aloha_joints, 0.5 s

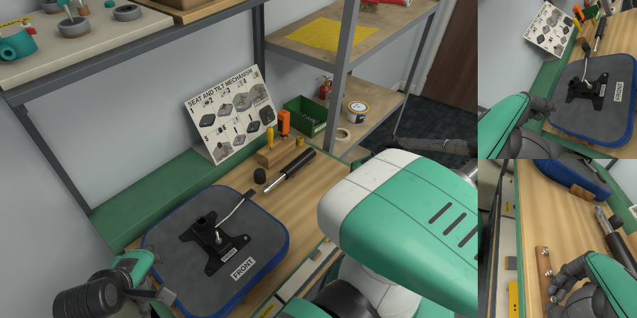R joints 75 106 -102 94 138 -53 -93, 297 -508 42, -2 0 -100, 58 81 -1, 7, tips 15 36 124, 24 58 125, 6 57 125, -10 40 66, -21 39 59. L joints 95 96 -50 116 121 -89 -16, 343 338 418, 1 0 -100, -70 71 -1, 96, tips 15 12 123, 21 -106 124, 4 -106 125, -13 -107 122, -28 -104 102. Torso joints 272. Base. Camera -8 368 1027, 55 -46 -69, -69 -72 -8
[1.659, 1.674, -0.870, 2.018, 2.116, -1.556, -0.277, 1.00, 0.015, 0.012, 0.123, 0.021, -0.106, 0.124, 0.004, -0.106, 0.125, -0.013, -0.107, 0.122, -0.028, -0.104, 0.102, 1.304, 1.847, -1.774, 1.647, 2.409, -0.919, -1.630, 0.08, 0.015, 0.036, 0.124, 0.024, 0.058, 0.125, 0.006, 0.057, 0.125, -0.010, 0.040, 0.066, -0.021, 0.039, 0.059, 0.272, 0.000, 0.000, 0.000]

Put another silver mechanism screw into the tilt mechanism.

[1.659, 1.674, -0.870, 2.018, 2.115, -1.556, -0.276, 1.00, 0.015, 0.012, 0.123, 0.021, -0.106, 0.124, 0.004, -0.106, 0.125, -0.013, -0.107, 0.122, -0.028, -0.104, 0.102, 1.304, 1.846, -1.774, 1.646, 2.409, -0.919, -1.630, 0.00, 0.015, 0.042, 0.123, 0.023, 0.054, 0.125, 0.007, 0.052, 0.124, -0.010, 0.040, 0.065, -0.021, 0.039, 0.059, 0.272, 0.000, 0.000, 0.000]
